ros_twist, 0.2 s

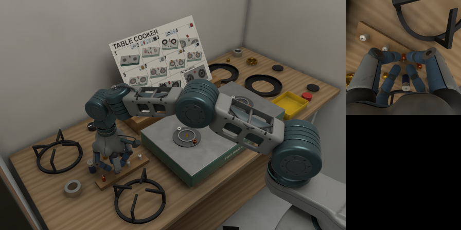R 674 311 58, 0 0 -100, 26 97 0, 24, tips 0 -22 157, 22 0 157, 0 22 158, -22 0 157. Base. Camera 24 579 832, 60 -49 -64, -64 -76 -2

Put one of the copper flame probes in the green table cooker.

twist: {linear: {x: 0.001, y: 0.001, z: -0.070}, angular: {x: 0.00, y: 0.00, z: 0.00}}
gripper: {position: 0.024}
thumb: {thumb_x: 0.000, thumb_y: 0.000, thumb_z: 0.000}
index: {index_x: 0.000, index_y: 0.000, index_z: 0.000}
middle: {middle_x: 0.000, middle_y: 0.000, middle_z: 0.000}
ring: {ring_x: 0.000, ring_y: 0.000, ring_z: 0.000}
cmd_vel: {linear: {x: 0.000, y: 0.000}, angular: {z: 0.00}}
